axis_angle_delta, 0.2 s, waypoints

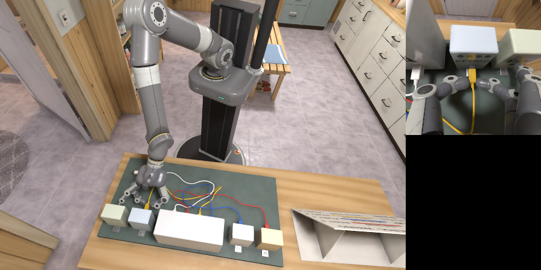R 674 37 57, 60 10 -80, 28 -96 9, 11, tips 0 -19 158, 30 94 176, 0 15 160, -30 94 176. Base. Camera 850 355 886, -56 -28 -78, -49 87 4

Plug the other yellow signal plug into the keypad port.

position: 0.7 0.2 0.1; rotation: 0.03 0.08 -1.00 1.0; gripper: 0.0; thumb: 0.0 1.2 -0.7; index: 0.0 0.0 0.0; middle: 0.0 -1.7 -1.0; ring: 0.0 0.0 0.0
base: 0.0 0.0 0.0
